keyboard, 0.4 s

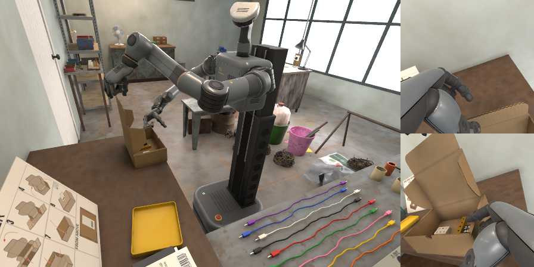R -231 547 1005, 43 47 -77, -87 -2 -49, 71, tips 17 -13 122, 29 105 124, 6 43 75, -13 40 67. L -330 295 819, -6 98 21, 76 -9 64, 22, tips 17 -20 123, 26 -73 125, 6 -44 75, -13 -41 67. Base. Camera 614, 2 49 87, 100 -4 0

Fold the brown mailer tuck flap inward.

L> d5 f21 s4 k1 q1 j1 x9 thumb 0 -7 0 index 0 6 0
